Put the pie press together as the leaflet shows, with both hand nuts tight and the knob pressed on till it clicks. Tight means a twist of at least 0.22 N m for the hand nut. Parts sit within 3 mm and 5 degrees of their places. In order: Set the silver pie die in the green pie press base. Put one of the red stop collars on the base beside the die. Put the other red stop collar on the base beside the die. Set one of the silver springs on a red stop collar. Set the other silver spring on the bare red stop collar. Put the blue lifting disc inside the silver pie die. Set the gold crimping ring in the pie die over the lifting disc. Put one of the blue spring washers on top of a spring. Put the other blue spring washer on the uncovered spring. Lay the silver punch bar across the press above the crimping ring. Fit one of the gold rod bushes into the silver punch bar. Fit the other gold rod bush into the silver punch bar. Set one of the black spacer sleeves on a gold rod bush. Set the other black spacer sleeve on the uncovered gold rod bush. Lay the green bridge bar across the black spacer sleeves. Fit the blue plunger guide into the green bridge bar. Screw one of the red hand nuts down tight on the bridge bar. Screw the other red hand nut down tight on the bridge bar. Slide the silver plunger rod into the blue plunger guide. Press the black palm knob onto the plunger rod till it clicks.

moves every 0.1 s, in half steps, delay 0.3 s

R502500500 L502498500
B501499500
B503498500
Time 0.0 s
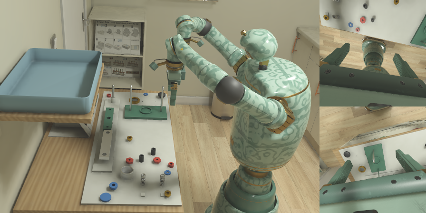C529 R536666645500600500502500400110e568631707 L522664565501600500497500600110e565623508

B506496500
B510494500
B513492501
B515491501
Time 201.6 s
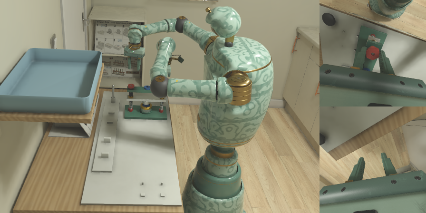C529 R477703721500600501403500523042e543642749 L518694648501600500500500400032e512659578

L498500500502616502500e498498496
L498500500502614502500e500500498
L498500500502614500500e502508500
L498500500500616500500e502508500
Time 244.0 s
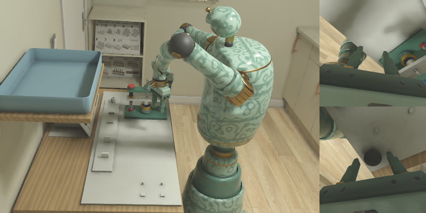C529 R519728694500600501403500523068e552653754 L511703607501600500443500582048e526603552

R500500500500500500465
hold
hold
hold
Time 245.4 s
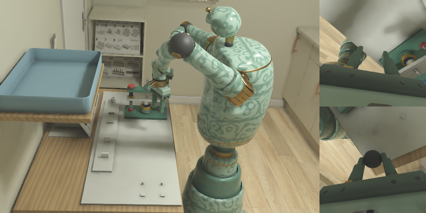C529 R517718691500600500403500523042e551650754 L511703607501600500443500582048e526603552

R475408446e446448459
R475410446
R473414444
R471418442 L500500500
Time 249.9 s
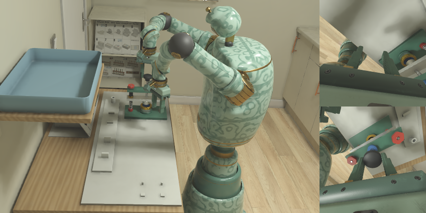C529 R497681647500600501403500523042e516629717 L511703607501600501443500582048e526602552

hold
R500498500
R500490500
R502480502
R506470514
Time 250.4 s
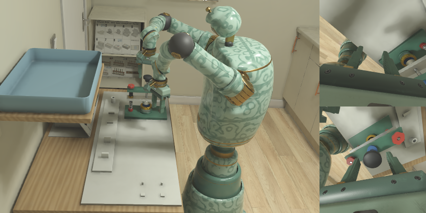C529 R497682647500600501403500523066e516630717 L511703607501600501443500582048e526602552

R510466530
R517474558
R523488582
R525496594
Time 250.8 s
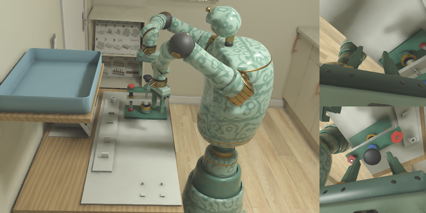C529 R497678648500600501403500523066e517628718 L511703606501600501443500582048e526602552

R525496594
R525496584
R521498570
R513498550
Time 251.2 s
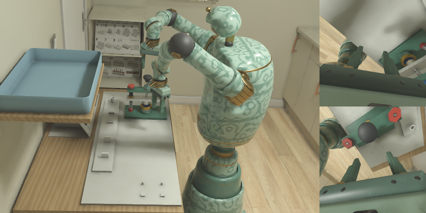C529 R501675663500600500403500523066e526627731 L511703607501600501443500582048e525602552

R510498532
hold
R502500504
hold
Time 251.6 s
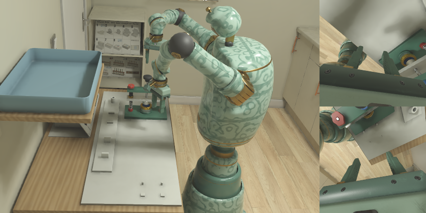C529 R505674678500600500403500523066e537629743 L511703607501600501443500582048e526602552

hold
hold
hold
hold
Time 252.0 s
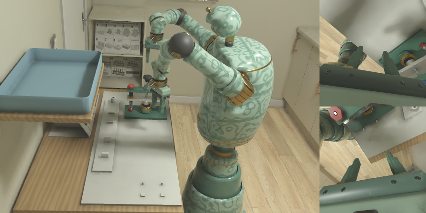C529 R506674680500600500403500523066e539629744 L511703607501600501443500582048e526602552

hold
hold
hold
hold
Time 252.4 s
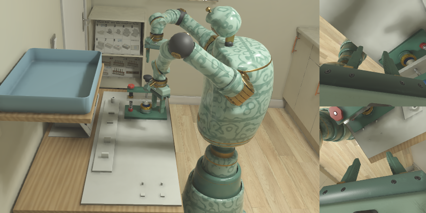C529 R506674680500600500403500523066e539629744 L511703607501600501443500582048e526602552

hold
hold
hold
hold
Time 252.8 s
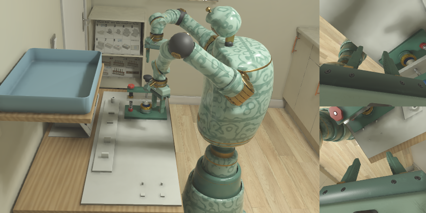C529 R506674680500600500403500523066e539629744 L511703607501600501443500582048e526602552

done
